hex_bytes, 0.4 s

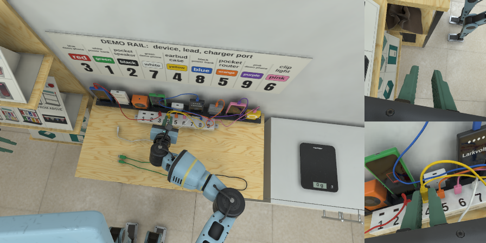R -62 998 325, 14 51 85, 98 4 -18, 11. L -710 954 190, 40 91 -11, -24 -1 -97, 22. Base. Camera 1123, 0 95 30, 100 0 0

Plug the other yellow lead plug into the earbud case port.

85E8B390B84D8CC74DFFF800800800800800800CBB800800800
